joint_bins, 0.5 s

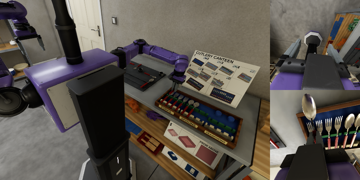R joints 86 69 -82 113 126 -106 -59, -186 -542 939, 1 1 -100, -100 -1 -1, 11. L joints 146 2 41 71 8 -101 69, 523 38 1182, 0 0 -100, 0 -100 0, 94. Torso joints 758. Base. Camera -465 210 1486, 52 -60 -60, -74 -67 3

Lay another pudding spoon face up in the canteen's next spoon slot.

127 210 134 71 113 138 100 0 128 128 128 128 128 128 128 255 128 128 128 128
